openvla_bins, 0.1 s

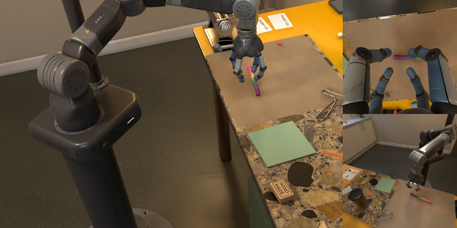R 256 -135 1473, 13 76 63, 66 -54 52, 50, tips 0 -33 146, 32 0 146, 0 32 146, -32 0 146. Camera 1720, -14 -76 -64

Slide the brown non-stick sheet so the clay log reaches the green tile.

134 127 141 129 129 129 89 128 128 128 128 128 128 128 128 128 128 128 128
